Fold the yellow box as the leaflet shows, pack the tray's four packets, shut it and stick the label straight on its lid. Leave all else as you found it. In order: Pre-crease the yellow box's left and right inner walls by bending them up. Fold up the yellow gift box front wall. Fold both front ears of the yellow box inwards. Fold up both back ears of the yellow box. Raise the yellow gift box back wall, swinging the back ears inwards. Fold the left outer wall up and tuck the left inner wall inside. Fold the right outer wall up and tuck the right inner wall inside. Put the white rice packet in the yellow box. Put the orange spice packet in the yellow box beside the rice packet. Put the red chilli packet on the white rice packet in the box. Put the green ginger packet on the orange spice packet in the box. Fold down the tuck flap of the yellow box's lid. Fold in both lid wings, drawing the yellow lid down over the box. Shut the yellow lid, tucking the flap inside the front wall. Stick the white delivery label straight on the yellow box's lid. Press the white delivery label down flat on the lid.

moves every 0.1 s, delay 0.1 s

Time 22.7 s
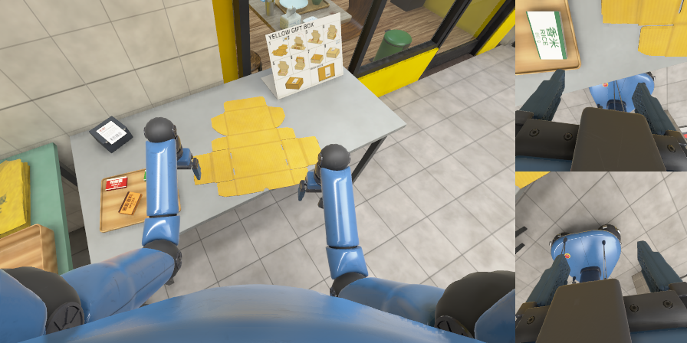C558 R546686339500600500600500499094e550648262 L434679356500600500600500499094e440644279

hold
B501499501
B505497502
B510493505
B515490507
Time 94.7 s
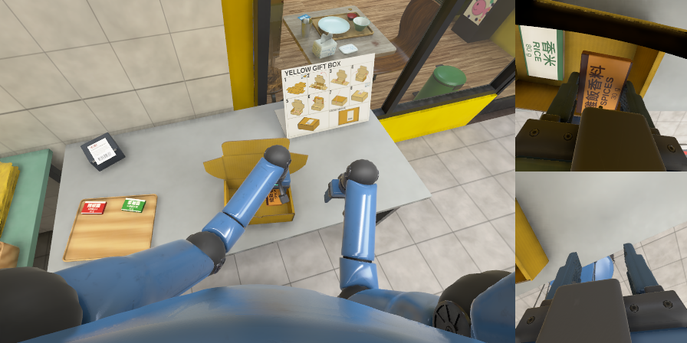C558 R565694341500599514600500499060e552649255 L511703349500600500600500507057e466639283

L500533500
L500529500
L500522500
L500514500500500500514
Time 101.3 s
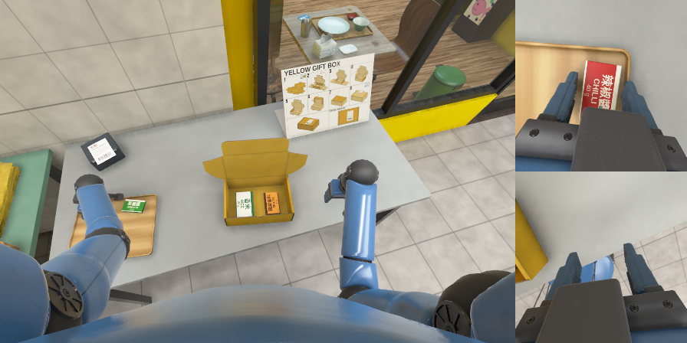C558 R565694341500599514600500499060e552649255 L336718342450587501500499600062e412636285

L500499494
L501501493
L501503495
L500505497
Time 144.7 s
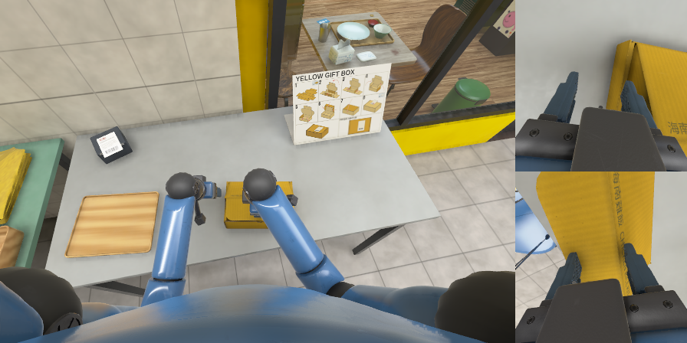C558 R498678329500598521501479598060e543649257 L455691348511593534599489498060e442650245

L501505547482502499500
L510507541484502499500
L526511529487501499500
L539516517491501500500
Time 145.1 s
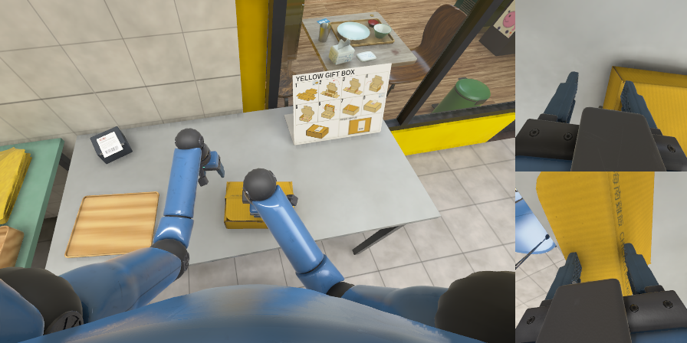C558 R498679329500598521501479598060e543649257 L458694367514599508599487499060e445644280

L545517510493501500500
L541517505495500500500
L531516499497500500500
L522515494
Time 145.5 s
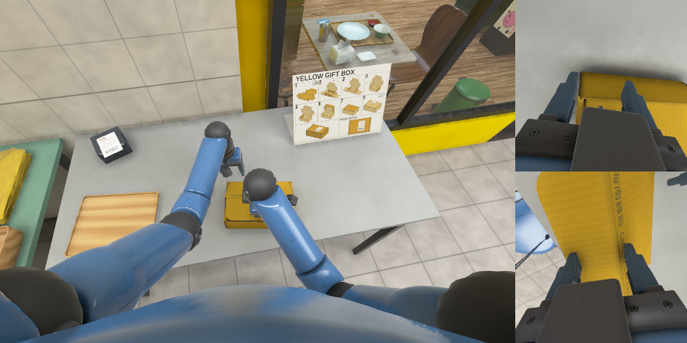C558 R498679329500598521501479598060e543649257 L476702371513599497599487499060e451637294

L516514491500500499500
L511511491
L505506494
hold
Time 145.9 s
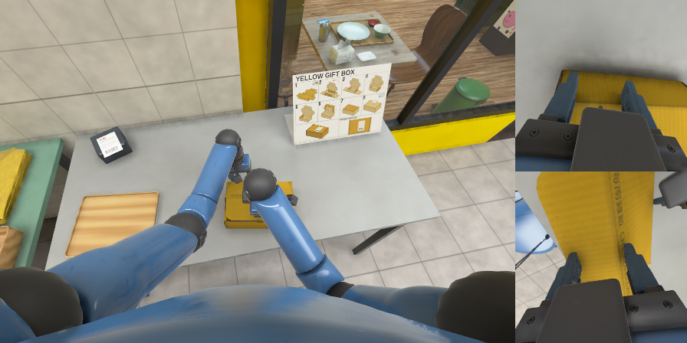C558 R498679329500598521501479598060e543649257 L483707368514599497599486499060e455637293

hold
R501507500
R503513501501500500500
R503515503504500500500
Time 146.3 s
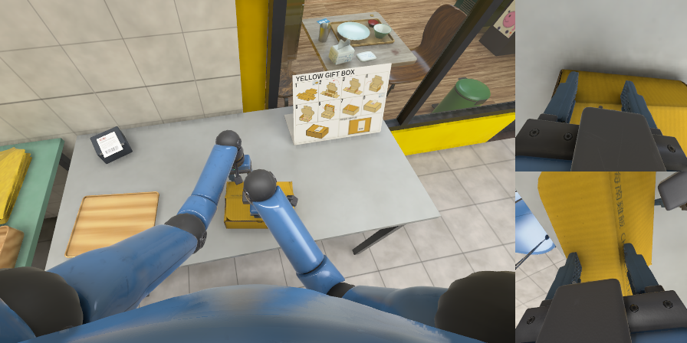C558 R498681329500598521501479598060e543649256 L483707367514599497599486499060e455637293

R501515505506500500500
R500514508508500500500
R500514509508500500500
R500513510505500500500
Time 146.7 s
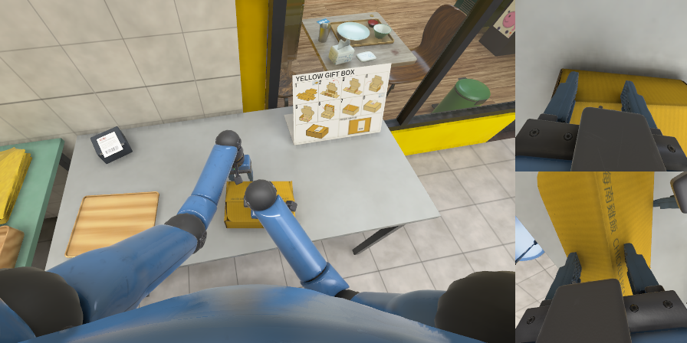C558 R498687332500595530501470595060e546649253 L483707368514599497599486499060e454637293

R500513511
R500513510
R500514507502500500500
R500514502508500500500
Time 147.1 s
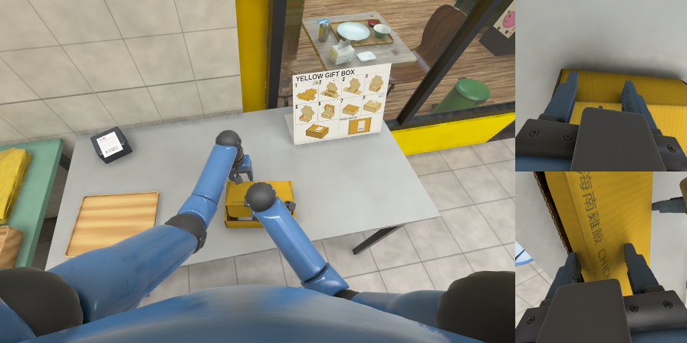C558 R499693335500595533501467595061e546649253 L483707368514599497599486499060e455637293

R500514497513501500529
R500510494509500500500
R500506492501500500500
R500504491497500500500
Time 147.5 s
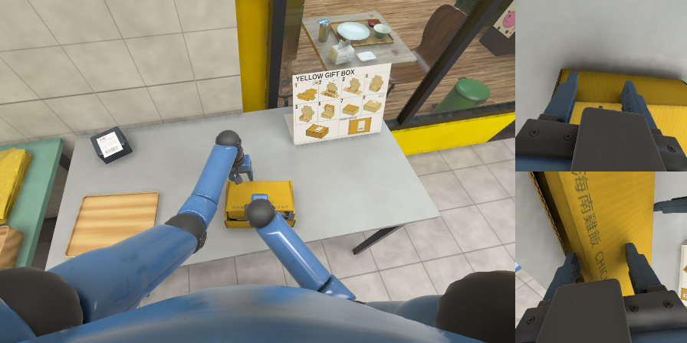C558 R498697334500590544501456590071e550650248 L483707368514599497599486499060e454637293

R500505491497500500500
R500509493498500500500
R500514494
R500517494
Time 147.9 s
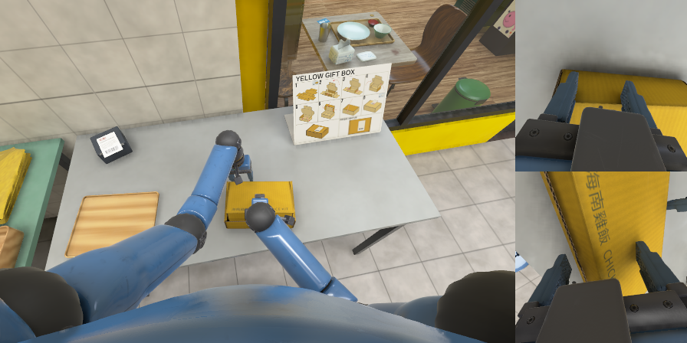C558 R499700331500591541501459591090e551650246 L483708367514599497599486499060e455637293

R500517496
R500515497
R500511498
R500507499
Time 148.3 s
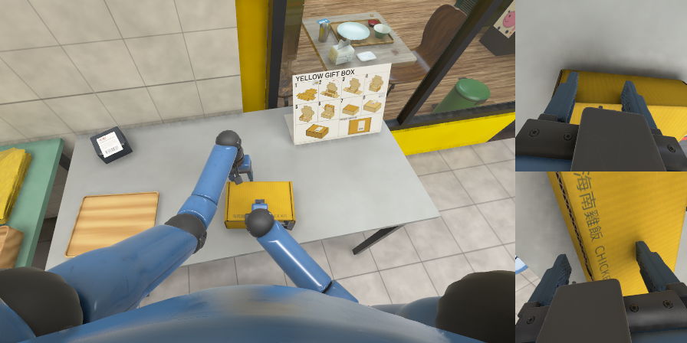C558 R499707329500591541501459591090e551650245 L483707367514599497599486499060e454637293

hold
hold
hold
R500480500 L495481510
R502462499499502501500 L489462518500500500464
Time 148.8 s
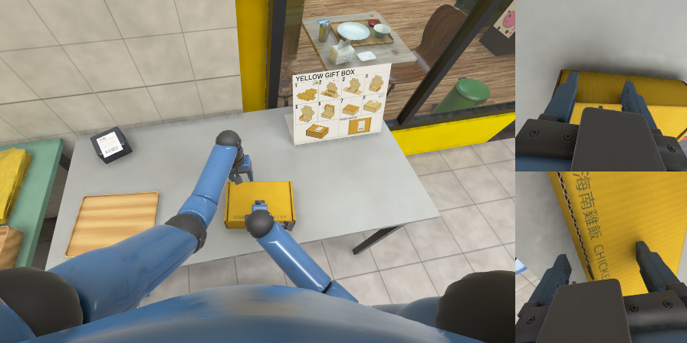C558 R498708329500591541501459591090e551650245 L483707367514599497599486499060e454637293

R510465495499509504500 L483456514501501502500
R519478491499517507500 L476460507502502506500
R524488489500520508500 L465472505504504512500
R525494489500521508500 L454484507506506517500
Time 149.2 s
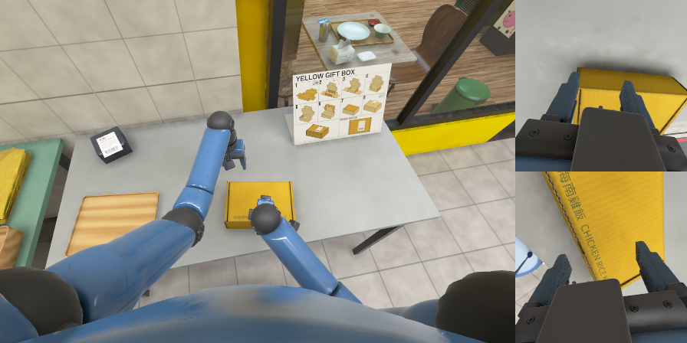C558 R503695327500592540516461591090e554650242 L475690373510599498599490498050e453635296

R524497489500521509500 L449490509507507519500
R524497489500521509500 L447491511507508520500
R524497489499520508500 L447492511507508520500
R524498489499520508500 L447492510507507520500
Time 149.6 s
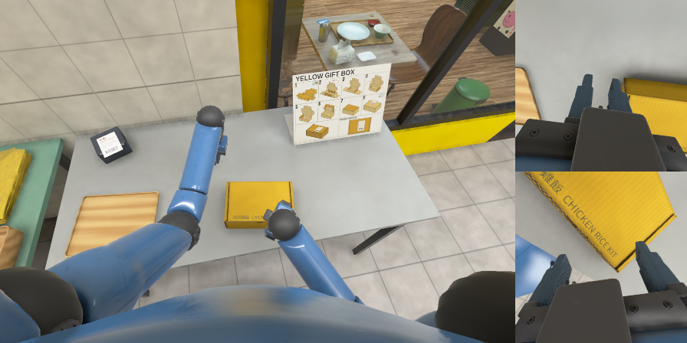C558 R514693322500592540549465580090e559648234 L454684377483598509598518488024e450637294

R524498489500521508500 L447491510507507520500
R524497488500521508500 L448491509508508520500
R524497488499521509500 L448491510508508520500
R524497489499520509500 L447491510507507520500
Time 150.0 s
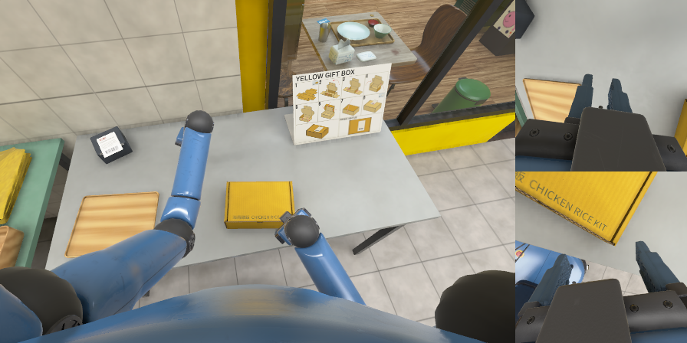C558 R525692317501592539576474560090e563646225 L430680382457588523586547481024e447639289

R524497490500520508500 L447491510508508520500
R524498489500521508500 L447492510508508520500
R524498489500521508500 L448491510508507520500
R524497489500520508500 L448491510508508520500
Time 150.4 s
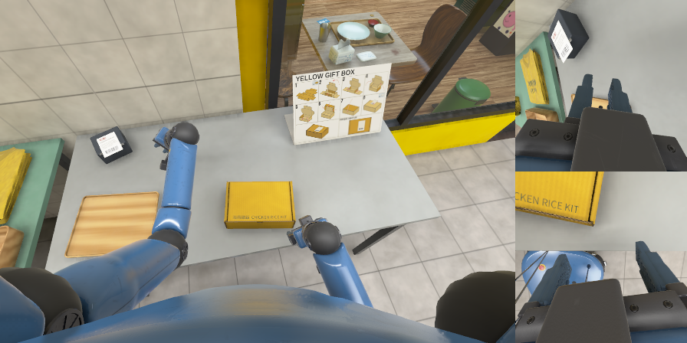C558 R535690312500592538594486532090e562643215 L407676386437568538566572479024e443642284

R524497488499520509500 L448492510507508520500
R522498489499519508500 L448492510507508520500
R514499494500512504500 L448492510508508520500
L449492510508508520500
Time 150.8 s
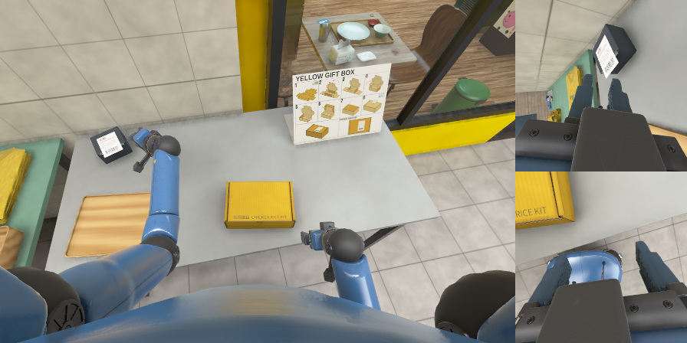C558 R546689307500593537600500502090e555640206 L383672391426543551539590482024e438643282

L454492509507507518500
L459493508506506516500
R500500500500500500500 L469495507505506512500
L485499503502504506500
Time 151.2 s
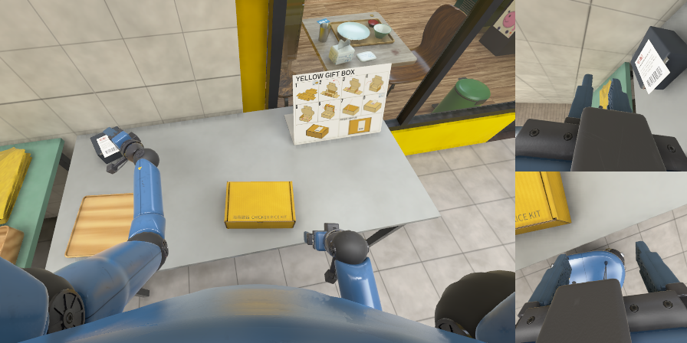C558 R547689307500593537600500499090e554640205 L362668395423515562511599490024e431641284

hold
hold
hold
hold
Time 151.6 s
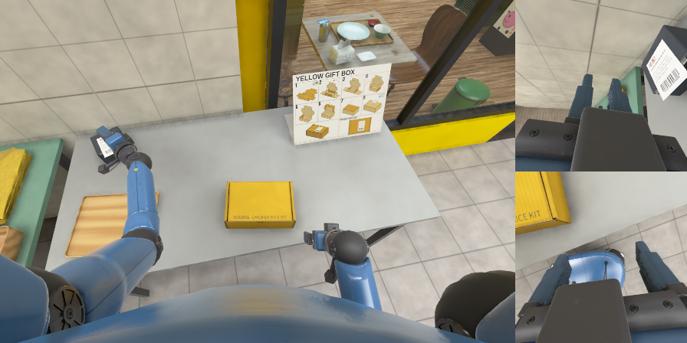C558 R547689307500593537600500499090e554640205 L359668396425510565506599491024e429641285

L500501501
hold
R500499500 L501500500
hold
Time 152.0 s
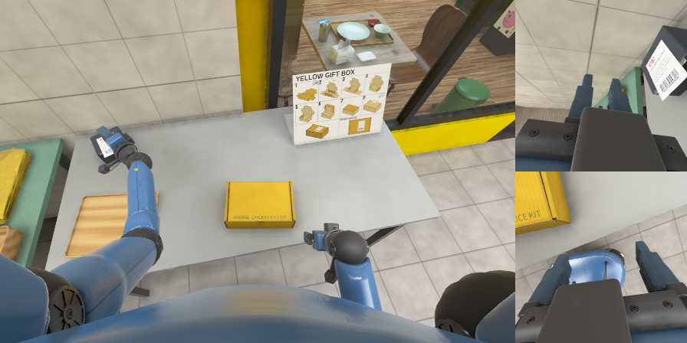C558 R547689306500593537600500499090e554640205 L359668396425510565506599491024e429640285

hold
hold
R500501500 L500501500
R500506500e500506500 L499506500e500506501
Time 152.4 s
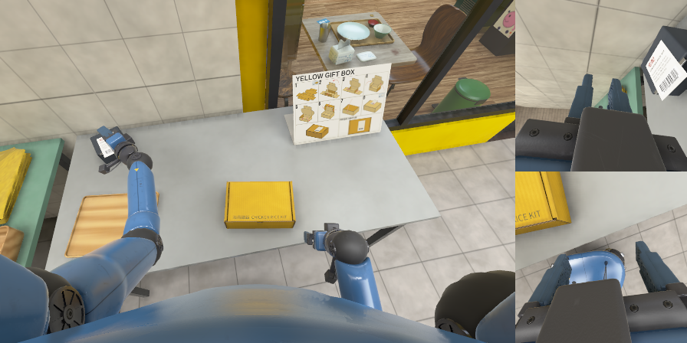C558 R547689307500593537600500499090e554640205 L359668396425510565506599491024e429641285

R500513500e500514500 L499513500e500513500
R500519500e500519500 L500519500e500519501
R500523500e500520500 L500523500e500519502
R500525500e500520500 L500525500e499519502
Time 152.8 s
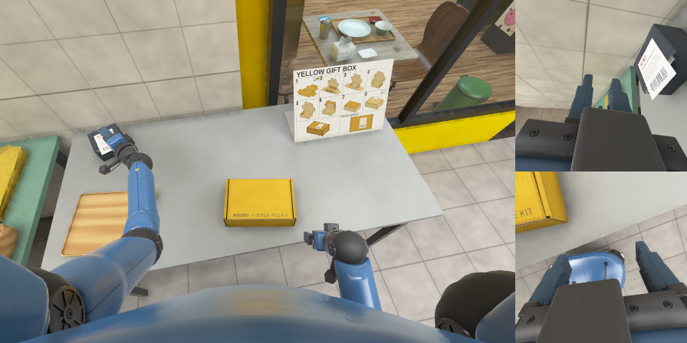C558 R547690307500593537600500499090e554639205 L359669396425510565506599491024e429639285

R500522500e500520500 L500522500e500519501
R500519500e500520500 L500519500e500520500
R500518499e500520500 L500518500e500520500
R500518499e500520500 L500518500e500520500
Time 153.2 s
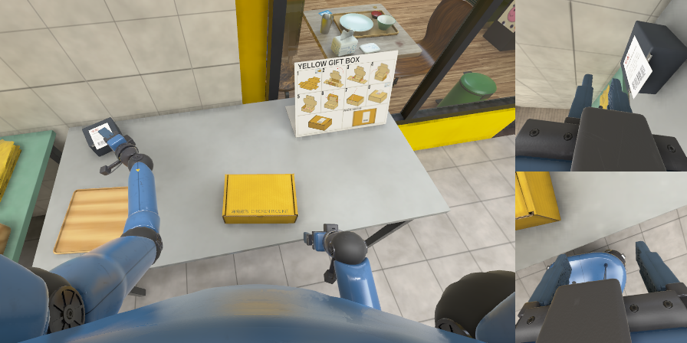C558 R547691307500593537600500499090e554640205 L359670396425510565506599491024e429640286

R500520500e500520500 L500520500e500520500
R500520500e500520501 L500520500e500520500
R500519500e500520500 L500519500e500520500
R500519500e500520500 L500519500e500520500
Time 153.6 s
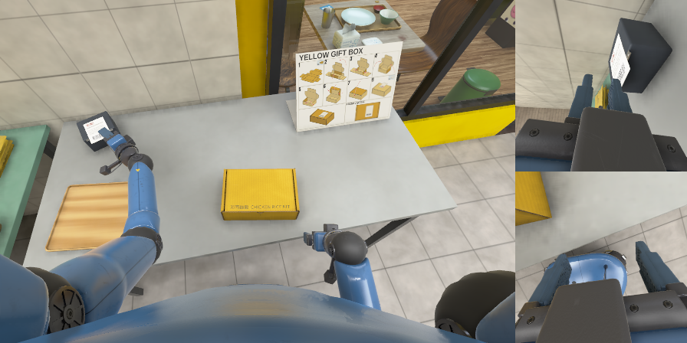C558 R547691306500593537600500499090e554640205 L359670396425510565506599491024e429640286

R500518500e500520500 L500517500e501520499
R500512500e500519501 L500512500e501520498
R500505500e500511501 Le501512498
hold
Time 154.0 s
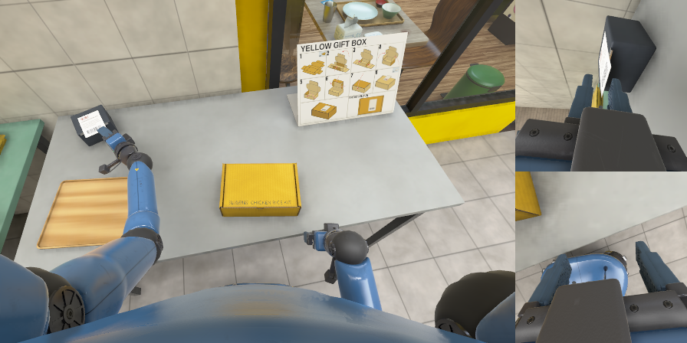C558 R547689307500593537600500499090e554639205 L359668396425510565506599491024e429640285

hold
hold
hold
R500500500 L493508507
L487514513
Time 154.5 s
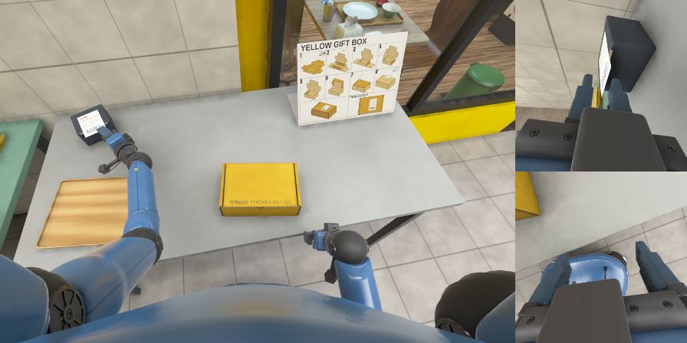C558 R547689307500593537600500499090e554640205 L359668396425510565506599491024e429641285

L485509515
L485504513
L488500510
L492499507
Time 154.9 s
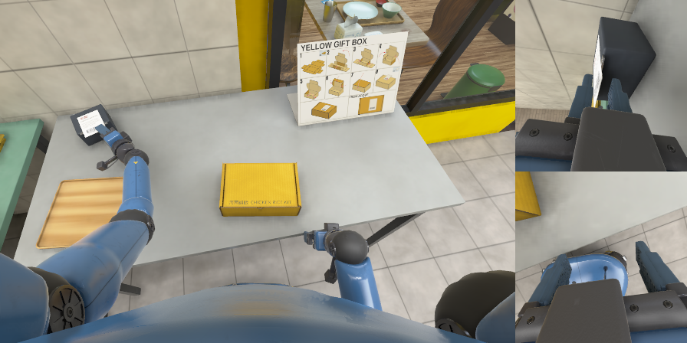C558 R547689306500593537600500499090e554640205 L353672402425510565506599492024e424634296

L495499503
hold
L500500500
L500500500500500500476
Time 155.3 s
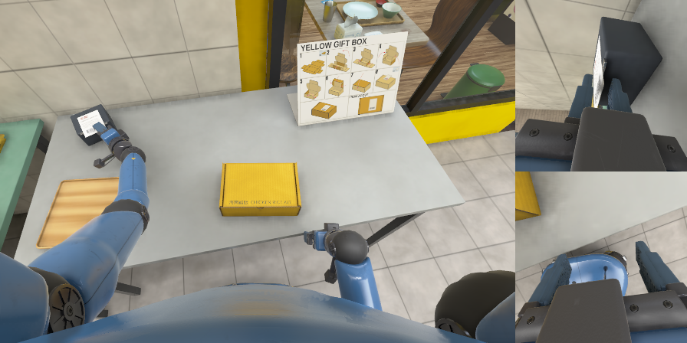C558 R547689307500593537600500499090e554640205 L350672404425510565506599491024e422631299

hold
hold
hold
hold
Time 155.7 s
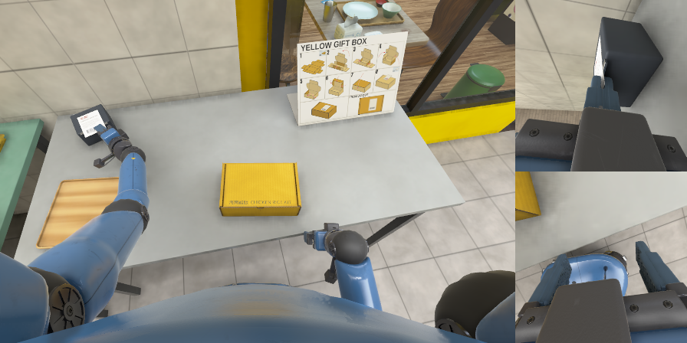C558 R547689307500593537600500499090e554640205 L350671404424509565505600492001e421631299

hold
hold
hold
L499497500496499497500
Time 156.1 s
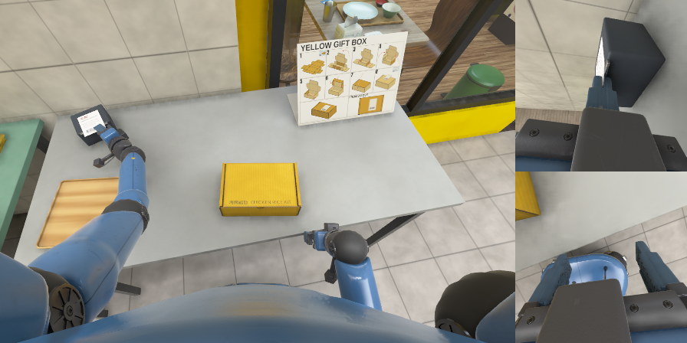C558 R547689307500593537600500499090e554640205 L350671404425509565505600492000e421631299

L499489500494499496500
L501480499495500497500
L503475497496500497500
L506471495
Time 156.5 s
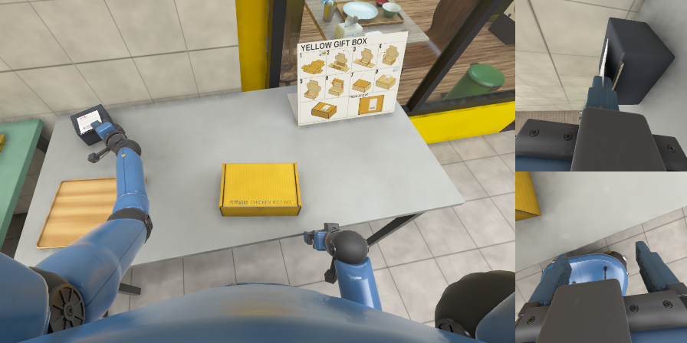C558 R547689306500593537600500499090e554640205 L350665403425517564510598485000e423634295

L508471495
L505482497
hold
L500500500
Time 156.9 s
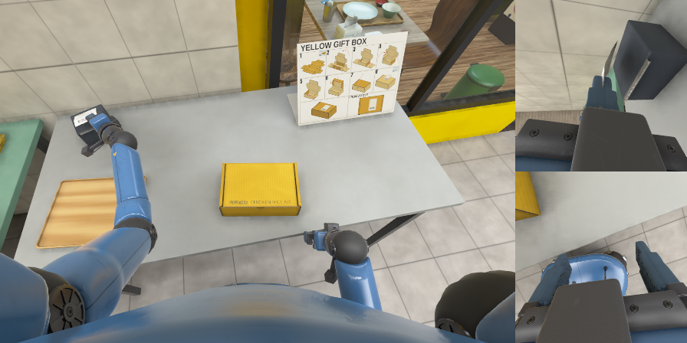C558 R547689307500593537600500499090e554640205 L352655402425519563511598484000e425637291

hold
R500499500 L500499500
R500494500e500495500 L500494500e500495500
R500487500e500486500 L500486500e500487499
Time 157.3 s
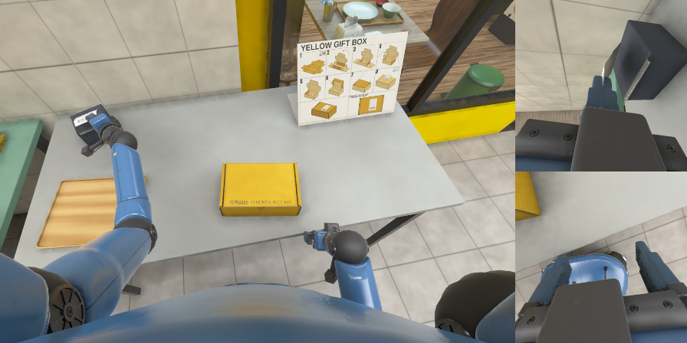C558 R547689307500593537600500499090e554640205 L353655402425519563511598484000e426637290

R500481500e500481500 L500480500e500481499
R500480499e500480500 L500480499e500480499
R500483499e500481500 L500483499e500482499
R500490500e500488500 L500490500e500488500
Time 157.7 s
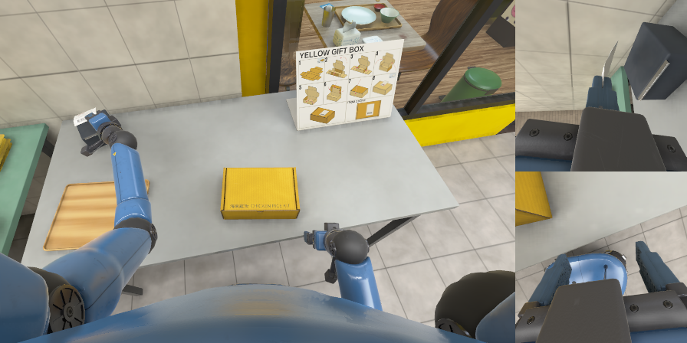C558 R547689307500593537600500499090e554641205 L352655402425519563511598484000e426638290

hold
hold
R500500500
hold
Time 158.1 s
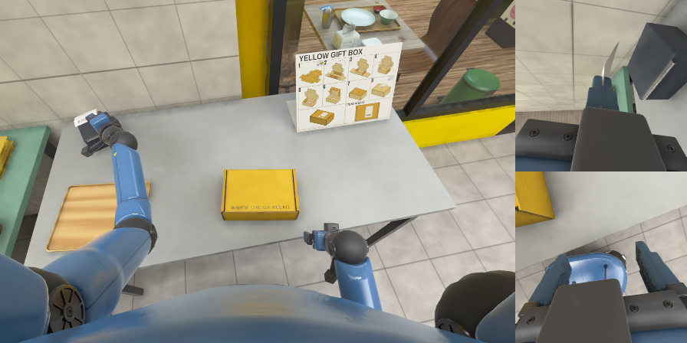C558 R547689307500593537600500499090e554640205 L352656402425519563511598484000e426637290

hold
B499497501
B497491504
B493482509
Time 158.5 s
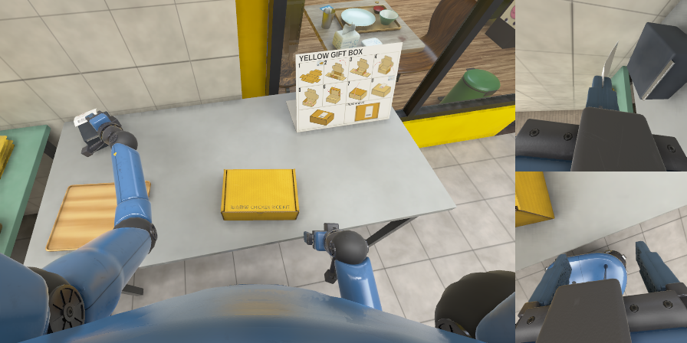C558 R547689306500593537600500499090e555640205 L353656402425519563511598484000e426637291

B489473514
B486466517
B484460520
B482456522
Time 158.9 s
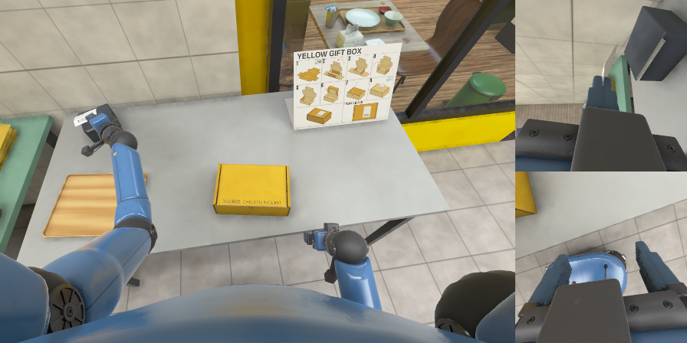C558 R547689307500593537600500499090e555640205 L352655402425519563511598484000e426637291

B482454524
B482455524
B483456523
B484459521
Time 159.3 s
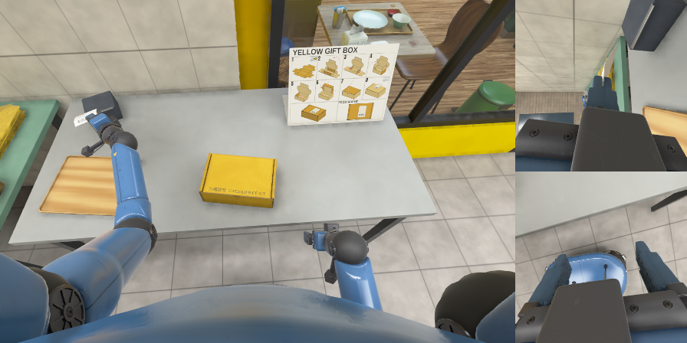C558 R547689307500593537600500499090e552640206 L352655402425519563511598484000e424637292

B485463519
B487470516
B491477512
B494485507
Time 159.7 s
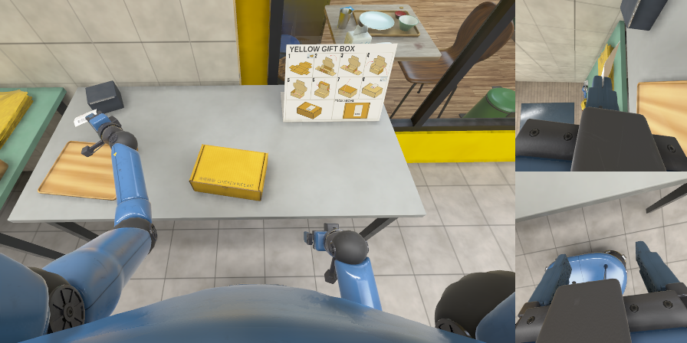C558 R546689307500593538600501499090e553640206 L352655402425518563511598485000e425637291

B498494503
hold
hold
hold
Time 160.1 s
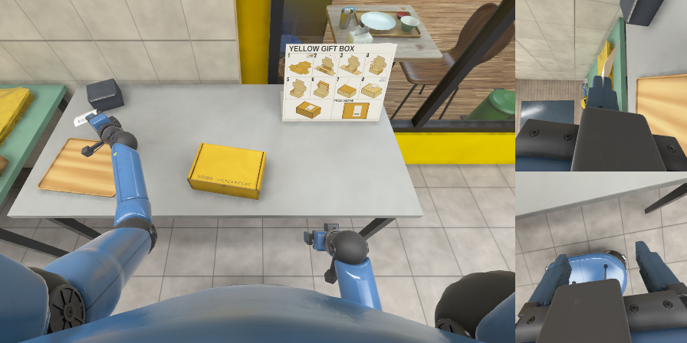C558 R547689307500593537600501499090e554640205 L352655402425519563511598484000e426637290

hold
hold
hold
hold
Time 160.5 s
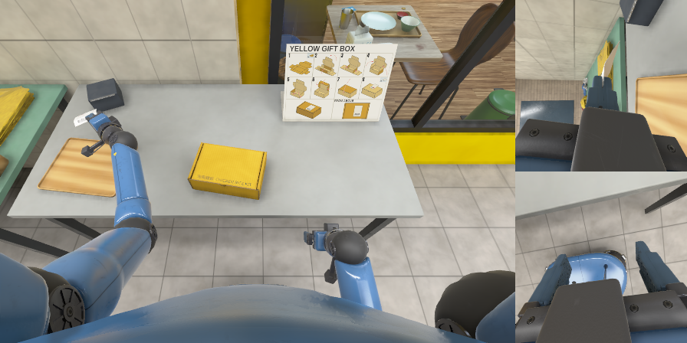C558 R547689307500593537600501499090e554640205 L352655402425518563511598484000e425637291

hold
hold
R488493516499501500460 L522501492500504500500
R477487532497502500460 L545503485500508500500
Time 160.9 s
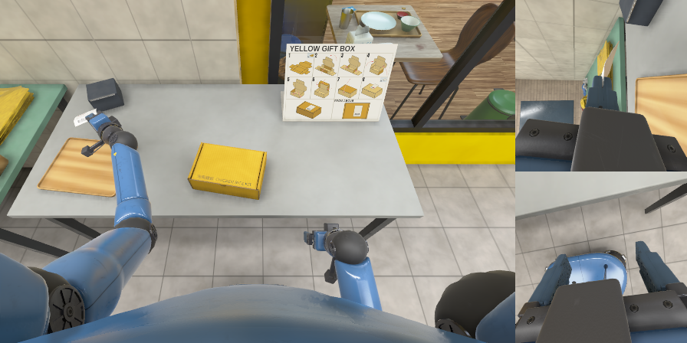C558 R547689307500593537600500498090e555640205 L354655402425519564511598484000e426637290

R474485537496503500460 L553505483500509500500
R474485537496503501500 L552504483500509500500
R473485537497503501500 L551505483500510500500
R473485537497503500460 L550505482500510500500
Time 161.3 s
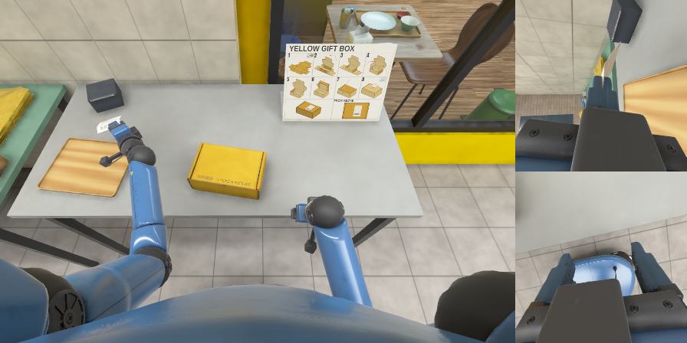C558 R534682324501595532600501494072e555648228 L376657394435519574509598483000e434645275

R473485537497502500460 L550504482501509500500
R474485537497502501460 L552504483501509501500
R474485537496503501460 L552504483500510501500
R474485537496503501468 L552504483500510500500
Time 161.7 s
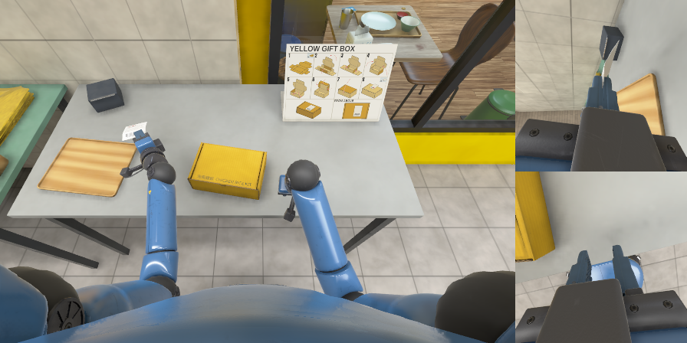C558 R523676341502596527599500490024e548650252 L399659386446518582506598482000e441649260

R473485537497502500500 L552505483500510500500
R473485536497502500500 L551505482500509500500
R473485536497503501500 L551504482500509500500
R474485537497503501500 L552504483500510500500
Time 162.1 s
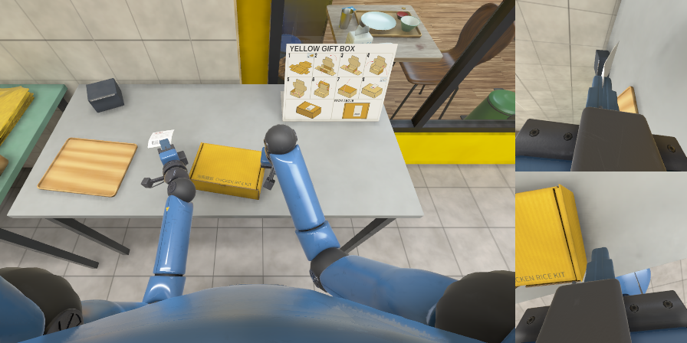C558 R509669359503598521599500485000e536642280 L425661377460519590503598481000e443650245

R474485537497503500500 L552505483500510500500
R476485534498502500500 L551505483500510500500
R485491520499501501500 L551504483500510500500
R495497506 L552504482500510500500
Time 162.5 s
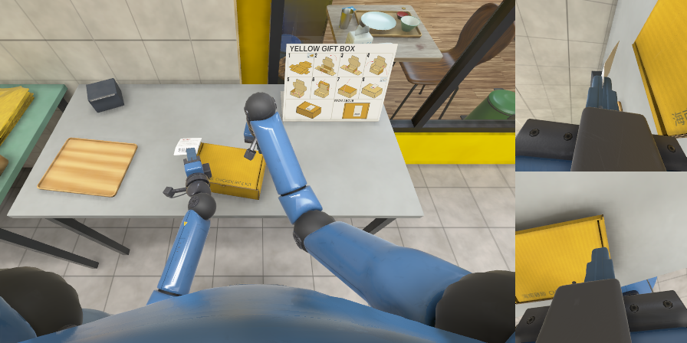C558 R500663373504598517598499482000e529634293 L445663370472519594500598481000e441649239

L553504482501510500500
L552504482501510500500
L552505483500510500500
R500500500 L548505484499509500500
